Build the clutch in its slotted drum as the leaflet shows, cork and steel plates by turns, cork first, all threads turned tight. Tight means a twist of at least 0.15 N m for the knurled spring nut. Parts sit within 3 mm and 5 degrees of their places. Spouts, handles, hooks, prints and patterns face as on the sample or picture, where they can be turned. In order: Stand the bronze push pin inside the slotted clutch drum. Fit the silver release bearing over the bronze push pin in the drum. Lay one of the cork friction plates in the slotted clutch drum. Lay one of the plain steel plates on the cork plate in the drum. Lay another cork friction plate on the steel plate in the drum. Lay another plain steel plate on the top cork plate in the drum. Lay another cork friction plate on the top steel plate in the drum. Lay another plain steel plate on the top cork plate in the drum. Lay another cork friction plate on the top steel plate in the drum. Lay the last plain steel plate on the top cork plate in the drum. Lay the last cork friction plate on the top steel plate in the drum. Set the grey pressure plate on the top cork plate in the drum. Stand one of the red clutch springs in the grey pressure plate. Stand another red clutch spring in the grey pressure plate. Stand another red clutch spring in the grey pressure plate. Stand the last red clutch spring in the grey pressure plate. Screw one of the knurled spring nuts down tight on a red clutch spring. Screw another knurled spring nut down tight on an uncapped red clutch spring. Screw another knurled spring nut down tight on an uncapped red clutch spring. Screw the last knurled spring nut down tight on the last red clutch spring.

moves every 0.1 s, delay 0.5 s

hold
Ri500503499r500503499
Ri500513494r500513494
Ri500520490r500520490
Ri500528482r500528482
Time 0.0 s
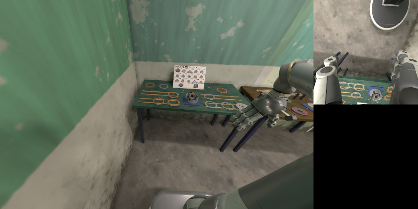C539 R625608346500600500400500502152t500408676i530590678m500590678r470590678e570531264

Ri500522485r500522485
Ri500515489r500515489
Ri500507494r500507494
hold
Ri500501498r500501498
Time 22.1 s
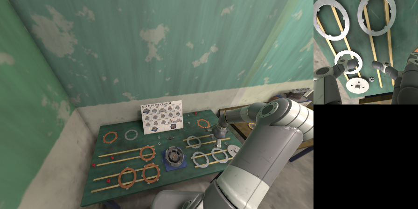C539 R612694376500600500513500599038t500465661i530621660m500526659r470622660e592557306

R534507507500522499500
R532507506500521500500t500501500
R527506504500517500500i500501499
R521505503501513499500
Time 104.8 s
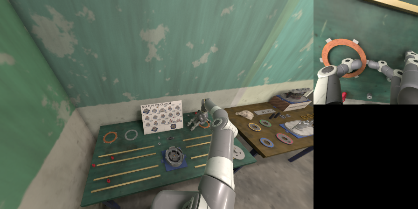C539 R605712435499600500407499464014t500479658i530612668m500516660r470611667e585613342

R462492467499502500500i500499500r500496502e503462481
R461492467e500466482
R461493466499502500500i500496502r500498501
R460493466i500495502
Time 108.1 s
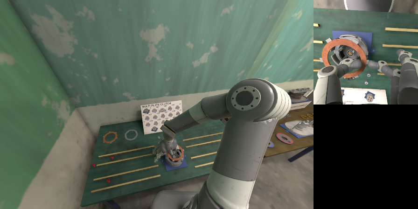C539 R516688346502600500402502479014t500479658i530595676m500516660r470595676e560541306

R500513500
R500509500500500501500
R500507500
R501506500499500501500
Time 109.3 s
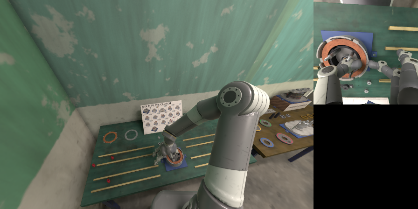C539 R516700346499600499402498480014t500479658i530595676m500516660r470595676e561548316

Rt500497500m500503500
Rt500495500m500505500
Rt500494500i500513493m500509500r500513493
Ri500519490r500519489
Rt500498500i500523486r500520488
Ri500515489m500502500r500517488
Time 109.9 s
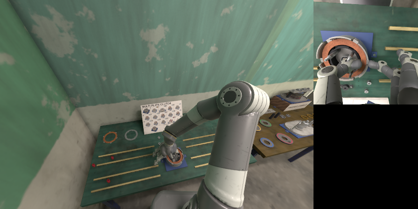C539 R516700346499600499402498480015t500478658i530595676m500516660r470595676e561548316

Ri500509493r500512491
R500496500i500505496r500508493
R500488500r500505496
R500478500i500505496
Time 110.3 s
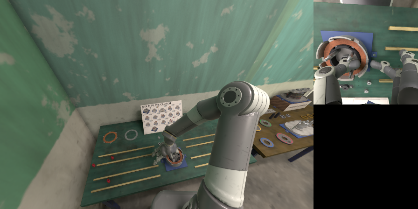C539 R516700346499600499402498480029t500472658i530609669m500525660r470608669e561548316

R500470500500500499500i500504496
R500471500
R500478500500500499500e503490482
R500488500
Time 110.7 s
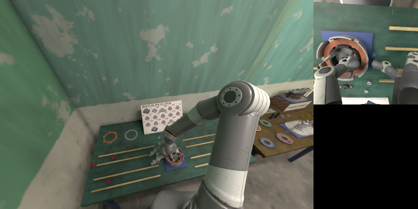C539 R516699346499600499402498480030t500472658i530619662m500526661r470622659e561547315

hold
R500499500500500500500
hold
hold
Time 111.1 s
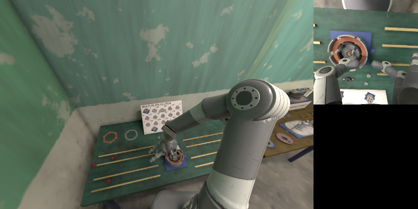C539 R516688346499600500402499479030t500472658i530623658m500526661r470625657e562541306

hold
hold
hold
Rt500498502m500502502
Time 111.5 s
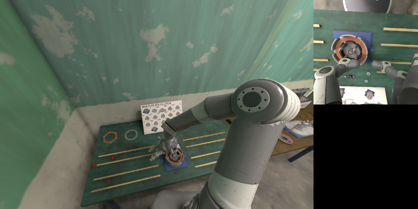C539 R516685346500600500402500479030t500472658i530624657m500526661r470625657e562540303

Rt500484513m500516512
Rt500464520m500540519
Rt500445516m500550516
Rt500450506m500544506
Rt500467499m500528499
Rt500484497m500515498
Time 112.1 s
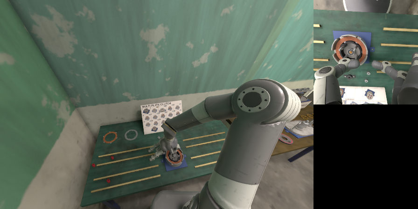C539 R516685346500600500402500479032t500471659i530624657m500527662r470625657e562540303

hold
hold
R495499504500504500500t500507500m500491500
R489498509500508500500t500511500m500488500
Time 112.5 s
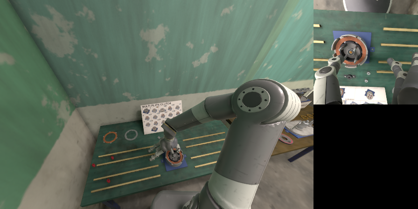C539 R516685346500600500402500479139t500418678i530624657m500580680r470625657e562540303

R481498514500512500500t500510499m500490499
R476497517500515500500t500509499m500491499
R474496519500518500500t500507499m500490499
R472495520501519500500t500507500m500489500
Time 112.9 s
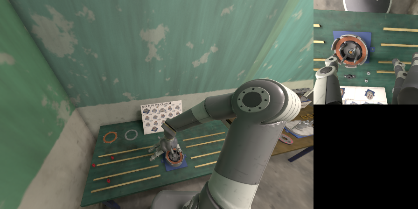C539 R516685346500600500402500480152t500408676i530624657m500590678r470625657e562540303

R472495521501518500500t500507500m500488500
R472495521500518500500t500507500m500495500
R473496520500519500500t500507500m500495500
R473496520501519500500t500508499m500497500
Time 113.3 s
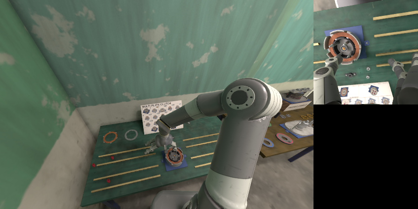C539 R507684353500600500400500500131t500421676i530624657m500575678r470625657e558542308

R472496520501518501500t500501500m500495500
R472496521501518501500t500510501i500496504m500478499r500497502
R473496521501518500500t500502500i500501500m500499500r500500499
R473498520500518500500t500503499m500504500r500501499e483512515
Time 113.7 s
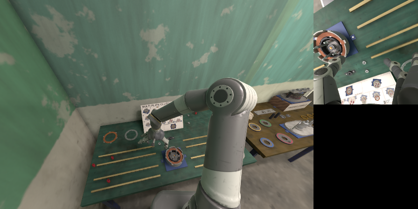C539 R495682362501600500404501529112t500429676i530624657m500564678r470625657e550544315

R472503520500519501500t500500499e483515517
R473509521501519501500e480517517
R472513521501518500500e477519517
R472515520501518500500
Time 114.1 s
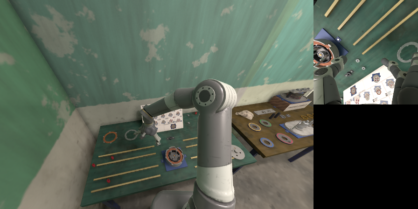C539 R482680371500600500417500555093t500435677i530624658m500552678r470623659e542548320

R473515520501518500500
R473515520501518501500
R472515521501519501500
R473516521501519500500
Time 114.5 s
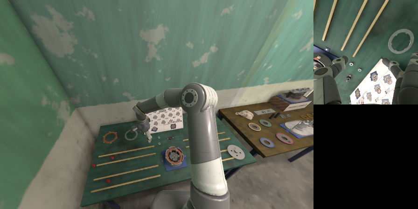C539 R470682380500600500436500577101t500436676i530624658m500560678r470625657e533555328

R473516520501518500500
R473515520502518501500
R474514520502517501500
R476513518501516501500
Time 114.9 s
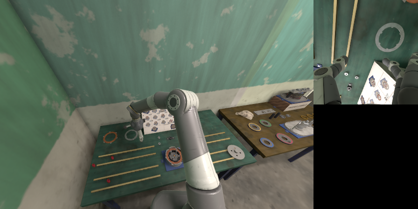C539 R458689389500600500461500592101t500436676i530624658m500560678r470625657e522565335

R480511515501514501500
R484508512501511500500
R490505508501507500500
R493504504501504501500
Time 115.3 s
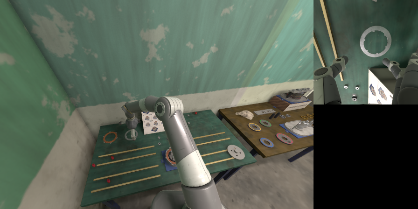C539 R446696398500600501489499599101t500436676i530624658m500560678r470625657e510576339

hold
hold
R500499500
hold
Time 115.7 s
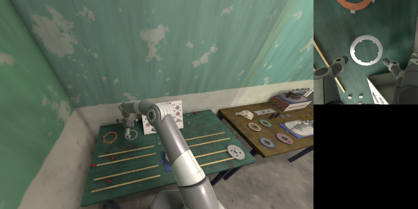C539 R438700404501600501508499600101t500436676i530624658m500560678r470625657e501587341

hold
hold
hold
R500508500
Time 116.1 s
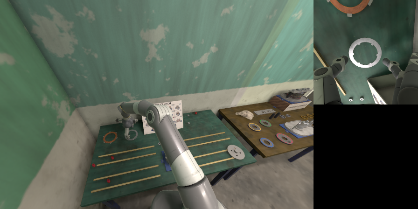C539 R436701405500600502511498599101t500436676i530624658m500560678r470625657e500589341

R500516500
R500518500
R500515501
R501511500e501509504
R501507500
R501503500500500500500
R500501500
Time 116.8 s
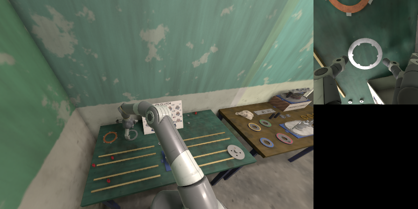C539 R436704405500600502510498599101t500436676i530624658m500560678r470625657e499591342

hold
Rt500501500
Rt500507500i500501499m500496500
Rt500514500m500488500
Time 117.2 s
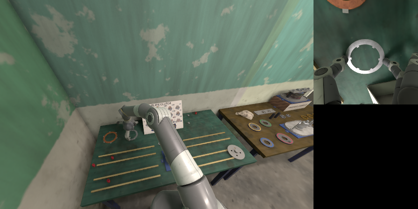C539 R436709405500600501510499599101t500436676i530624658m500560678r470625657e499594343

Rt500512500
Rm500501500
Rt500497500m500497500
Rt500501500i500499500m500492500r500497503
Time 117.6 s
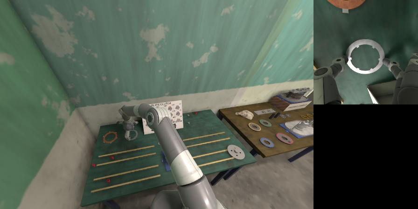C539 R436709405500600501510499599100t500437676i530624658m500561678r470625657e499595343

Rt500503500i500496504m500485499r500493506
Rt500505500i500492506m500485499r500493506
Ri500492506r500492506
Ri500492506r500492506
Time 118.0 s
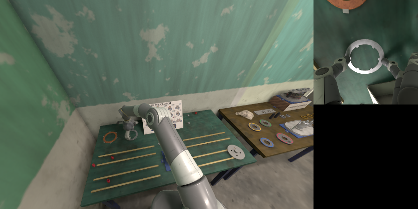C539 R436709405500600501510499599091t500444676i530623659m500557678r470625657e499595343

Ri500492505r500492506
Ri500492505r500492505
Rr500492505
Ri500493504r500492505
